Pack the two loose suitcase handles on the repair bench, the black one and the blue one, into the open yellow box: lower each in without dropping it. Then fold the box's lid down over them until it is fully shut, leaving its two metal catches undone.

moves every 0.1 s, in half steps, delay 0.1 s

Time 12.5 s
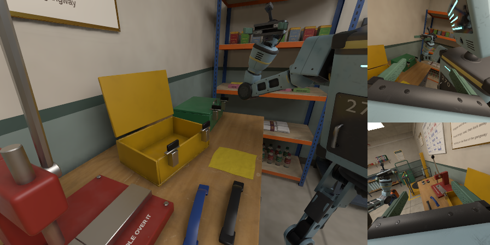C522 R570479420436507424424504565110e592548481 L583479312507507599600504492110e614542246

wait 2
R498500499
R495500497
R492500493499498497500
R489500491e493498496
R487500490499498497500e490498494
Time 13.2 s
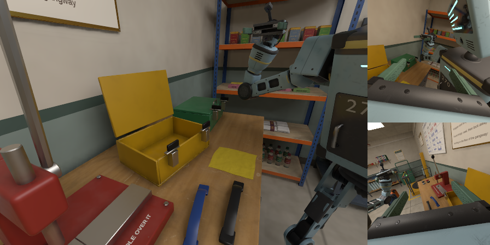C522 R569479419436508423424504564110e592548481 L583479312507507600600504492110e614542246

R485500486499496497500e490498494
R481502482499496495500e490498494
R479502481499496495500e488498493
R476502479499494495500e488498493
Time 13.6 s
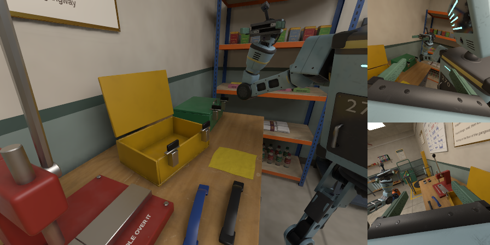C522 R567479416438509422422506563110e589547480 L583479312507507600600504492110e614542246

R473504475500494493500e485498494
R472506472500494493500e483496493
R470508468500494493500e485496491
R468510465500494493500e484496488
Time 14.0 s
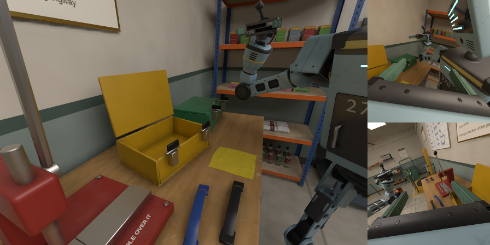C522 R561480410442512419420511559110e586547478 L582479312507507600600504492110e614542246

R467510462501496494500e483494490
R467516457502494492500e481494489
R466518455503494490500e481494489
R466520452503494490500e480494486
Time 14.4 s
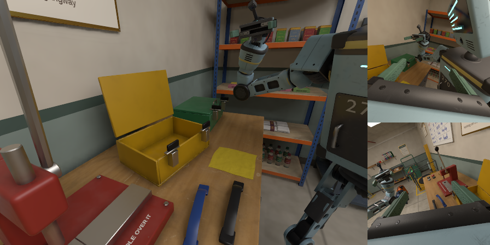C522 R554482402447516417418515555110e583546476 L583479312507507600600504492110e613543246

R465524449502494492500e481496484
R466530447503496490500e480498486
R468532444505496491500e480492486
R469534442507494492500
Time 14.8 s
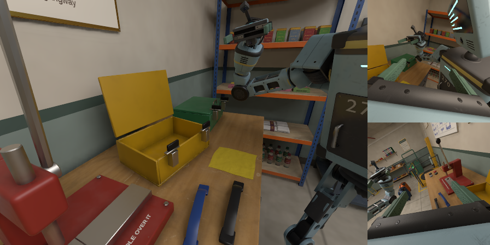C522 R546488391452521415417519552110e578544473 L582479312507507600600504492110e614543246

R469540442507494492500
R472546442509496493500
R475550441511496493500e482490487
R476554442511496493500e485486491
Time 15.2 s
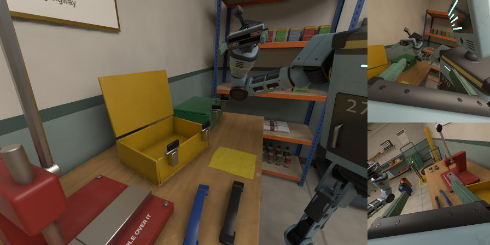C522 R540496378457529415416521550110e574543469 L583479312507507600600504492110e614542246

R482558445510496494500e486490489
R483562446510496494500e485492486
R484562449512496495500e484490488
R487566451514496496500e486488489
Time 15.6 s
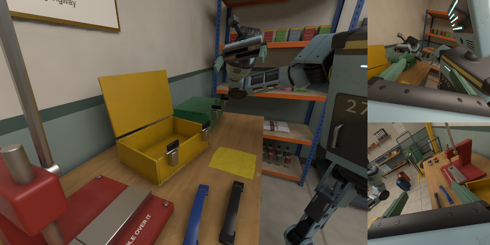C522 R536508366461538416415520548110e570541467 L582479312507507600600504492110e614543246

R492570455514498496500e487490487
R494568459514498496500e488488488
R495574462515496498500e488490488
R497572466514496499500e489490491
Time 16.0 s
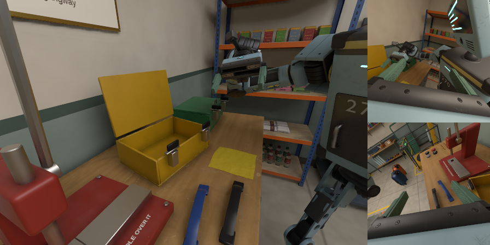C522 R534523355464547420414518548110e567538464 L583479312507507599600504492110e614542246

R498572471514496499500e491490492
R500570477514496499500e491490492
R501568482513496501500e492490493
R502570485514496499500e491492492
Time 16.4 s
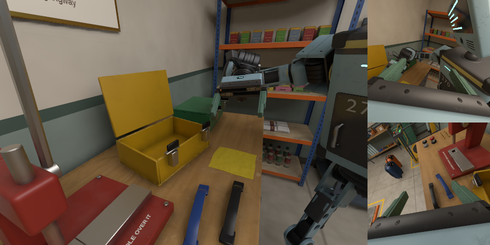C522 R533538349467556424413513547110e565536462 L583479312507507599600504492110e614542246

R502562489513496501500e492490493
R504560493512498500500e494492494
R505558496512498500500e495492497
R505554499511496502500e495492497
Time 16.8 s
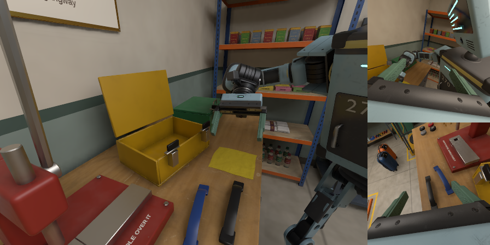C522 R534552346469563429412508546110e564534460 L583479312507507600600504492110e614542246

R503548499511496502500e495492497
R503546502511498502500e496494495
R503538502509498501500e496494495
R505534503507498500500e497496498
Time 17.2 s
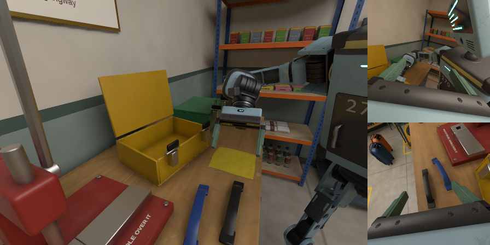C522 R535563346469568434410503544110e563533460 L583479312507507599600504492110e614542246

R502530504506498501500e498496499
R502524504504498500500e498496499
R502518504504498500500e498496499
R502514504e498498499
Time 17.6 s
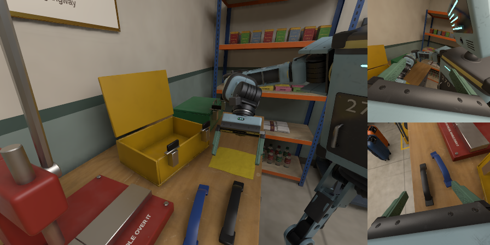C522 R535569347470571436410501543110e562532459 L583479312507507599600504492110e614542246

R500504500
R500502500
hold
hold
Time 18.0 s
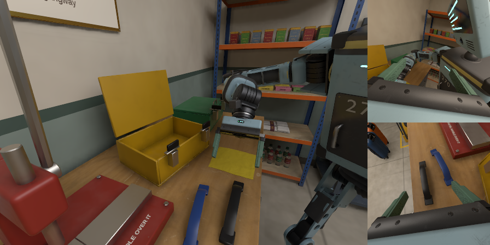C522 R536571347470572437410500543110e562532459 L583479312507507600600504492110e614542246

R499514486500500500460
R499530467500500500460
R499548451500500500460
R496556444500498500460
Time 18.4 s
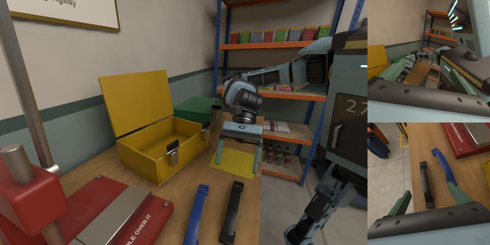C522 R536575343470572437410500543085e561534456 L583479312507507599600504492110e614542246

R490560443500498500469
R485556447
R484550456
R485538466e495516462
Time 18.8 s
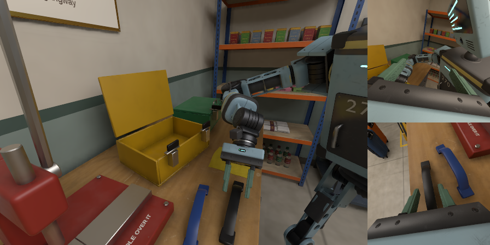C522 R534586332471572437409500542046e558543444 L583479312507507599600504492110e614542246

R490528478
R492516486
R497510494
hold
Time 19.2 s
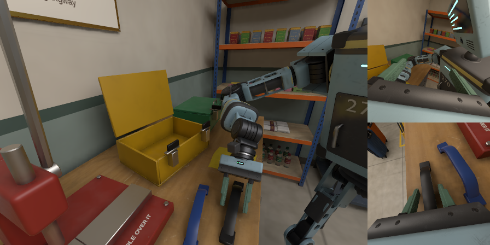C522 R531593326471572437409500542046e557546438 L583479312507507600600504492110e614542246

hold
R500500500500500500460
R499500502500500500460
R500500500500500500460
R500500500500500500472
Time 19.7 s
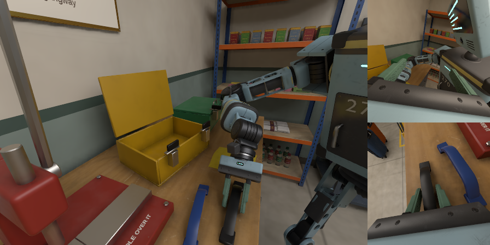C522 R531593326471572437409500542028e557546438 L583479312507507600600504492110e614542246

hold
hold
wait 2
R499476502
R495450504
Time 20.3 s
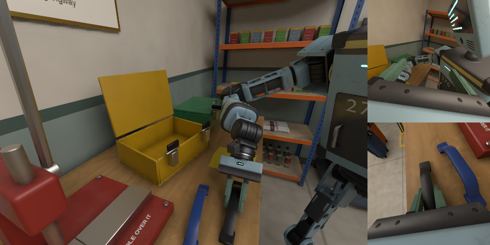C522 R531593326471572437409500542024e557546438 L583479312507507600600504492110e614542246

R485424514500502500500
R475416527
R455418545500504500500e494444538
R441432560500506500500
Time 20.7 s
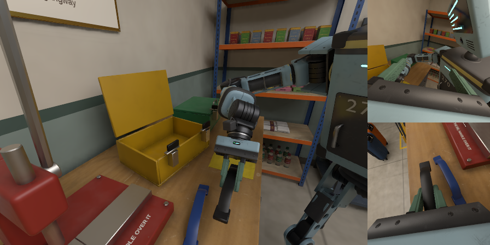C522 R527577330470572437410500543024e555539441 L583479312507507600600504492110e614542246

R433442570500506500500
R431446573500506500500
R431450573500506500500
R429450572500506500500
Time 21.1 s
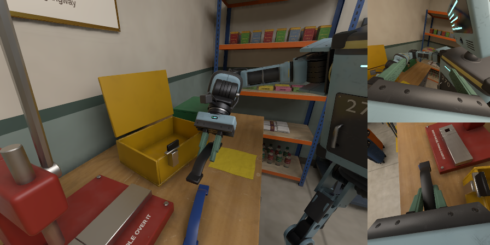C522 R512565345467572439412500547024e557529451 L583479312507507600600504492110e614542246

R429450572499506502500
R430450575499506502500e511472528
R432460576500506500500e510474522
R428466578500508500500
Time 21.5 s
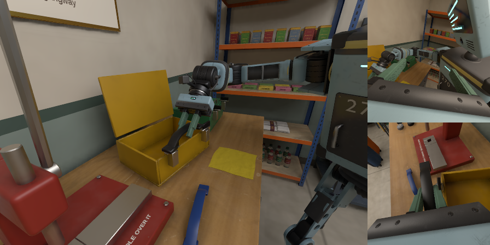C522 R499556359465572440413500550024e559524458 L583479312507507600600504492110e614542246

R429490581500508500500
R431510585500510500500
R435532587500512500500
R439540583501512503500
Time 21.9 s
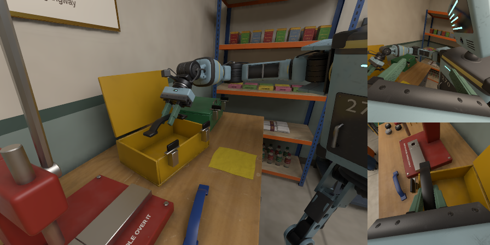C522 R482553378462572442417501556024e561522461 L582479312507507600600504492110e614542246

R449542570501510503500
R459532557500508500500
R471524541500506500500
R482516527502504501500
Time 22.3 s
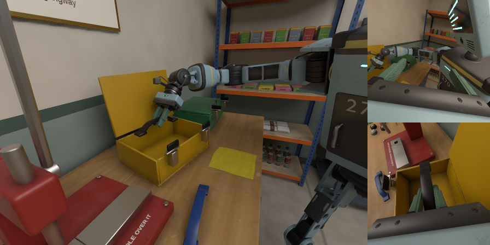C522 R472561391458572445421500561024e562525462 L583479312507507600600504492110e614542246

R490508513
hold
R500500500
hold
R502504501
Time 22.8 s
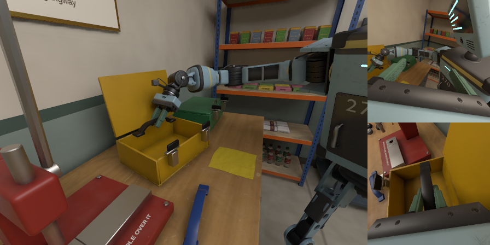C522 R470563394457572446422500562024e562526461 L583479312507507600600504492110e614542246

R500522500
R501546498
R502572497
R503588499
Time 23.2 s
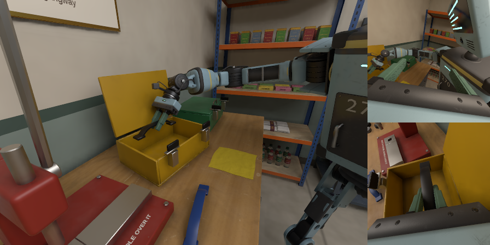C522 R470568394457572446421500562024e562528461 L583479312507507600600504492110e614542246

R503584499
R504574498e499524490
R502554497
R502538501
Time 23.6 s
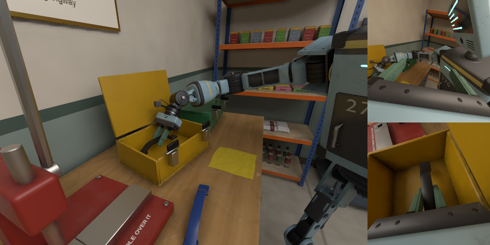C522 R470583394457572445421500562024e563534459 L582479312507507600600504492110e614542246

R500520500
R500512500
hold
hold
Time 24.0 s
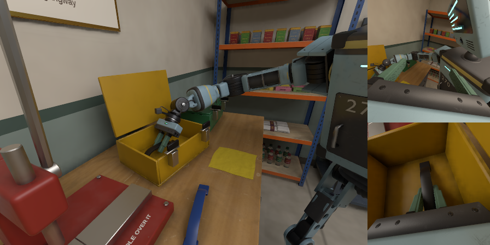C522 R470591393457572445421500562024e563537458 L583479312507507599600504492110e614542246

hold
R500500500500500500514
hold
hold
